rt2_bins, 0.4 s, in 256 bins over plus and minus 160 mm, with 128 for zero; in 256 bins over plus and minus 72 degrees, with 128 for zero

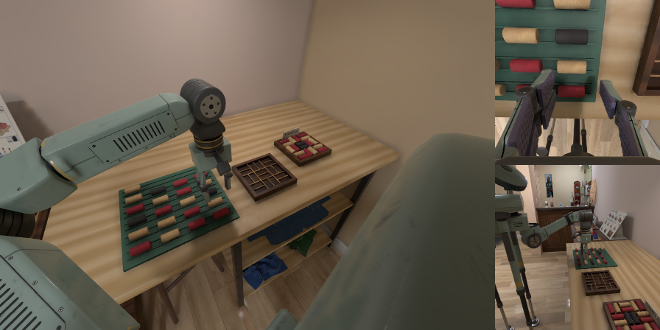R 535 -247 85, -1 0 -100, -24 -97 0, 54. Base. Camera 218 -59 474, 55 -53 -65, -70 -72 0

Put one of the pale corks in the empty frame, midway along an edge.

0 135 133 113 128 128 127 140 128 128 128
